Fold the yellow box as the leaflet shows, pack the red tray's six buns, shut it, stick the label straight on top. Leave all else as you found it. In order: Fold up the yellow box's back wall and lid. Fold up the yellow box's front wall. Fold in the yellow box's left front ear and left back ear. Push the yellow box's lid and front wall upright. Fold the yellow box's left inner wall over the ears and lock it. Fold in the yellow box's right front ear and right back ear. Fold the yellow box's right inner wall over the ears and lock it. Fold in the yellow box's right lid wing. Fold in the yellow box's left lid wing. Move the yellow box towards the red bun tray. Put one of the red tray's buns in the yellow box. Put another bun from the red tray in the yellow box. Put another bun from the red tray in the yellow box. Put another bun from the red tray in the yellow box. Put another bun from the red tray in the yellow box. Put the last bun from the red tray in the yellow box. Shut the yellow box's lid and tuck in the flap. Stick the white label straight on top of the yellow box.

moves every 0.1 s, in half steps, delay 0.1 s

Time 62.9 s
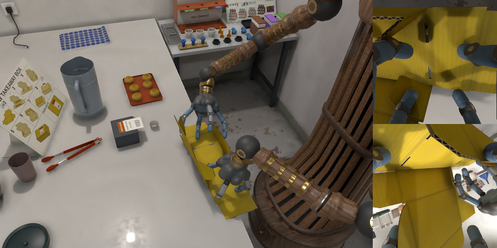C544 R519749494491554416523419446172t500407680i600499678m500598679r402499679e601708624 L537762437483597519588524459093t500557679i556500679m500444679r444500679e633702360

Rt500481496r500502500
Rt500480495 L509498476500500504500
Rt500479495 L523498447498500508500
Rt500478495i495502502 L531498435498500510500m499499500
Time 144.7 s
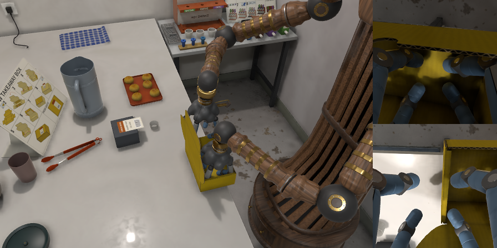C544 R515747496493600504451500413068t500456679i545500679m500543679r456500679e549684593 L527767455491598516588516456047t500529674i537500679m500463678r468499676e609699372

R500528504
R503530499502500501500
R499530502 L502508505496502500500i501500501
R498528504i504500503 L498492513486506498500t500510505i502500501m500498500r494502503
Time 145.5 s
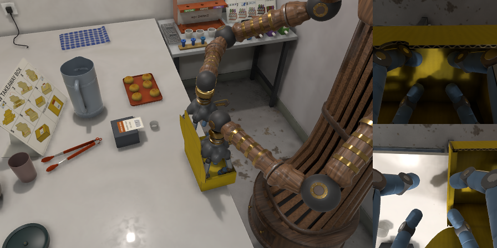C544 R514747498494600505451502413068t500456679i545500679m500544679r456500679e549684593 L526767458495600499587504451059t500539678i539500678m500460679r461500679e599694378

R499478568475514497500t500509497i489500496m500489497r511500497 L504526500
R495484571474516494500t500501500i497500499m500499500r501500500 Li503500502
R490488553477520492500t500502500i494500499m500496499r505500499 Lt500501501i501501501m500503499r503500499
R488492525485526489500t500497502i503500502m500504502r496500502 Lt500498500i497501500m500508498r508500498
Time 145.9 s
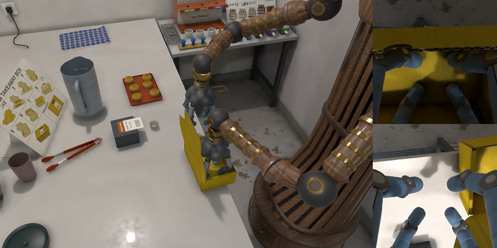C544 R514742512497599488441488420056t500462677i538500677m500537677r463500677e561687610 L527767458496600496587502451059t500538677i538499676m500460678r460500679e596694381

R488492506491528487500t500501500i499500500m500498500r502500500 Lt500495499i493501499m500512497r512500496
R491490500492530485500t500498501i502500502m500503502r497500502 Lt500495499i493501499m500510497
R492490503493530488500t500500501i501500501m500501501 Li497501500m500505498r505500498
R491490505493530488500r498500501 L503518499498500504500t500502502i502501502m500498501r498500501
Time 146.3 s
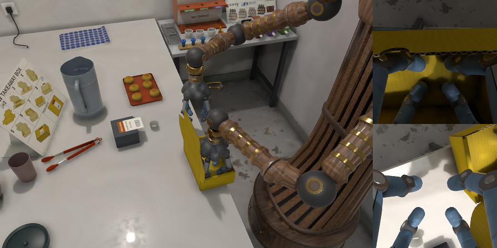C544 R511740514503598480423490437058t500461678i539500678m500538678r462500678e566691612 L527768458497600496587501451041t500532674i530499674m500471675r471500675e596694381

R490490502491528487500t500502499i497500499m500498499r503500499e504506495 L503518499t500505503i504501503m500495502r495500502e503500499
R490490502491528487500t500501500i499500500m500499500r501500500 Lt500506503i506501503m500493502r494500502
R493492501494522490500 Li507501504m500493503r494500502
Lt500507504i508501504m500492503
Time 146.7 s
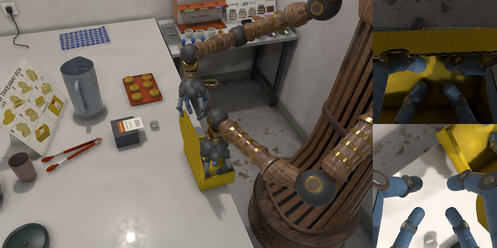C544 R509738514508596472411494455057t500462679i538500679m500538678r462500679e568694612 L527768458497600495587500451043t500532675i530499674m500469675r466500677e595693381

R500498500500502500500m500501500r499500500 Lr496500501
Lt500507504i509501504
Lm500493503r496500501
hold
Lt500508504m500493503
hold
R503498499
hold
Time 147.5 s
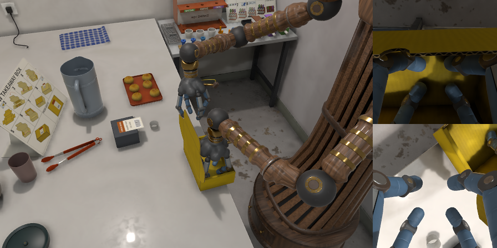C544 R509738514508596472410495457058t500461679i539500679m500539679r461500679e568694612 L526768458497600495587501451045t500532675i531500674m500467676r462500678e595693381

hold
hold
R479498501498510495500
R458498505494520488500
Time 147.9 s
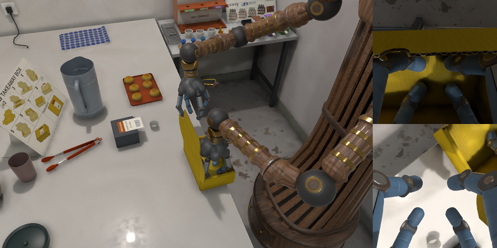C544 R508738514508595471409495458058t500461679i539500679m500539679r461500679e568694612 L526768458496600495587501451046t500532675i531500674m500467676r462500678e595693381

R454500503493526486500
R459500503493530486500
R462498502493532486500
R460498501493532486500
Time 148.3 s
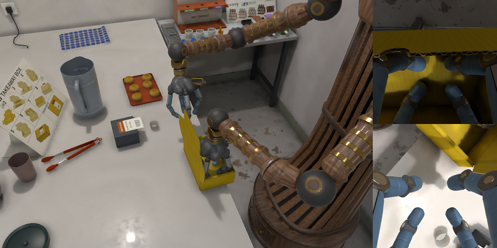C544 R498737515512593465403505478058t500461679i539500679m500539679r461500679e566694608 L526768458497600495587501451046t500532675i531500674m500467676r462500678e595693381

R458498500493532486500e486496487
R460498496493532486500e484494486
R456498490495532487500
R452498484494530484500
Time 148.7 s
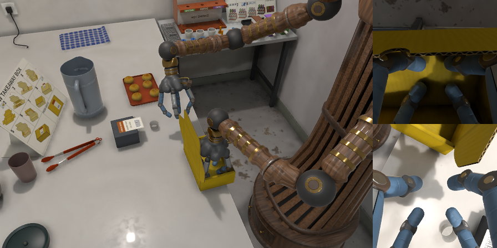C544 R489737515514589457401516502058t500461679i539500679m500539679r461500679e563694605 L526768458497600495587501451046t500532675i531500674m500467676r462500678e595693381

R451498481495530482500
R452498480495530482500
R458498476494528484500
R468498469494526484500t500499500i501500500m500501500r499500500
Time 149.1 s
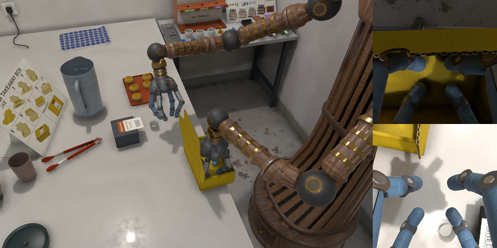C544 R478737510516585450408531523058t500461679i539500679m500539679r461500679e557692598 L526768458497600495587501451046t500532675i531500674m500467676r462500678e595693381

R492498452495522487500e486500473 L504522497
R518500442495516491500e498512481 L504524497
R545502466498508495500 L504526497
R561502498
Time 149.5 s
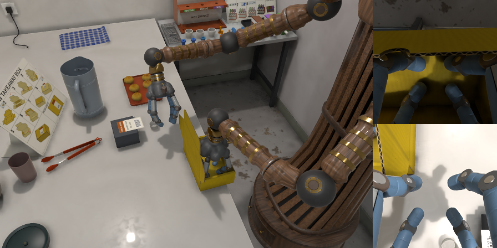C544 R478737500517582445416541535060t500461679i539500679m500540679r460500679e554692592 L526768458497600495587501451046t500532675i531500674m500467676r462500678e595693381

R567500512
R568500506
R565496489500500500500e535526514
R556490471500498500500t500498500i501500500m500501500r499500500e520516505
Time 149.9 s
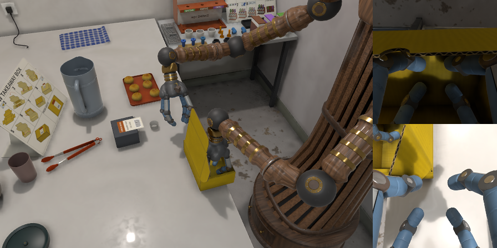C544 R492737502516582445416540536059t500461679i539500679m500540679r460500679e564701597 L526768458497600495587501451046t500532675i531500674m500467676r462500678e595693381

R538480456499494502500t500497500e498504490
R522476444498490504500t500499500i499500500m500498500r502500500e481496480
R512484446497490505500t500501500i495500499m500495499r505500499e478492476
R508496455499492506500t500505498i489500496m500489496r511500496
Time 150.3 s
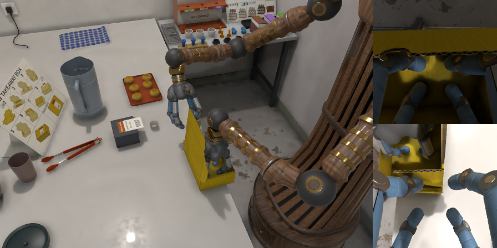C544 R500733492516582445413538531057t500464677i540500679m500540679r460500679e565702596 L526768458497600495587501451046t500532675i531500674m500467676r462500678e595693381

R505498462500494504500t500512495i479500491m500480491r520500491
R503498466501496503500t500513495i479500490m500480491r521500490
R501496474t500518491i474498486m500475486r526500486
R501496483502500501500t500516491i478497487m500479488r521500488
